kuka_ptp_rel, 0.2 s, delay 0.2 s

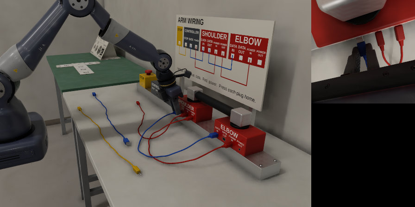R joints 9 52 70 4 39 -11, 666 -83 65, 33 0 -95, -1 -100 0, 15. Torso joints 529. Base. Camera 171 -921 467, 40 84 -36, 90 -43 0

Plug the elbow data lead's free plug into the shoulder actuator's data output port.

PTP_REL {A1 -0.13, A2 0.78, A3 -1.57, A4 -0.14, A5 0.79, A6 0.26}
GRIP(0.0)
SET_base({forward -0.3, left 0.0, turn_left -0.04})
